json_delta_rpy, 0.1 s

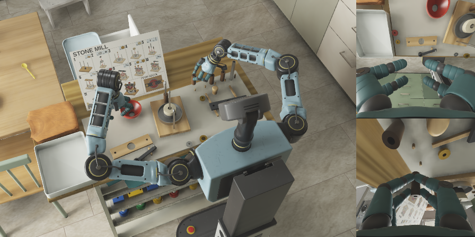R 602 -91 99, 16 43 -89, -94 35 0, 0, tips 19 -9 128, 19 5 127, -19 16 130, -19 -16 130. L 401 360 300, 0 0 -100, 0 -100 0, 28, tips 19 23 110, 19 -22 109, -19 -22 109, -19 22 109. Base. Camera -529 487 1649, 51 -21 -83, -38 -92 1

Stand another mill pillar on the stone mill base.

{"right": {"position": {"x": -2.5, "y": 2.1, "z": 4.2}}, "left": {"grip": 0.26}}
